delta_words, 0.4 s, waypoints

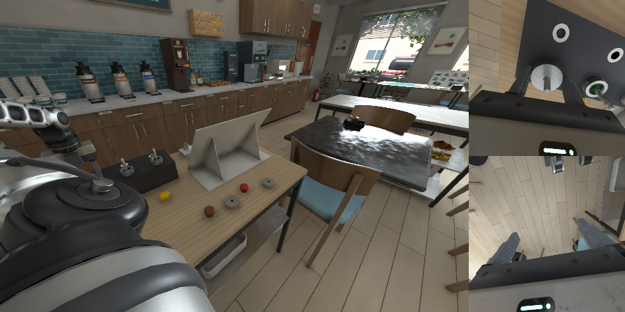R 373 34 -97, 0 100 0, -67 0 74, 110. L -494 349 403, 0 100 0, 68 0 73, 55. Base. Head 48 32. Camera 479, 0 54 84, 100 0 0

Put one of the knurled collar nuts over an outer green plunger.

R right 0 L cw 19 close 10 B500500500 E499500
